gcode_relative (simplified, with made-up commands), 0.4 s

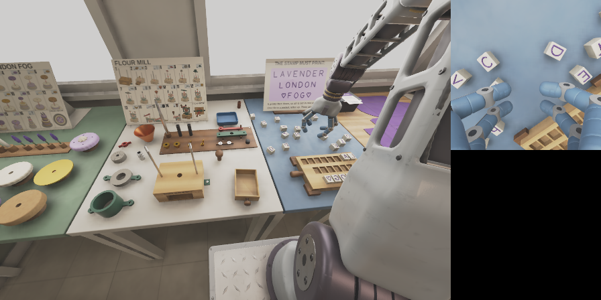R 788 -254 69, -1 -1 -100, -66 -75 1, 33, tips 18 -25 130, 18 24 131, -18 28 147, -18 -28 147. Base. Camera 322 182 489, 67 -7 -73, -10 -99 0

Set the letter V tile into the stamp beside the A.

G91 G1 X85.7 Y68.9 Z-9.0 A0.1 B-0.2 C32.8 S33.4
